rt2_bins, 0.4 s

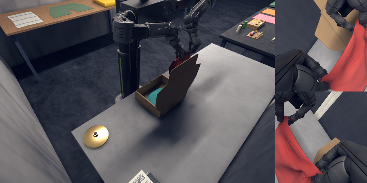R 444 -68 257, 0 0 -100, 93 37 0, 1, tips 13 27 105, 20 40 105, 7 40 105, -9 36 47, -18 35 43. L 444 64 257, -1 0 -100, -92 38 0, 0, tips 12 -29 105, 21 -42 105, 7 -40 106, -9 -36 47, -18 -35 43. Base. Camera 834 -829 796, -49 50 -71, 70 71 1

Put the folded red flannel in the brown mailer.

0 128 128 128 128 128 128 255 128 128 128 128 128 128 128 128 128 128 128 128 128 128 128 128 128 128 128 128 128 253 128 128 128 128 128 128 128 128 128 128 128 128 128 128 128 88 53 125
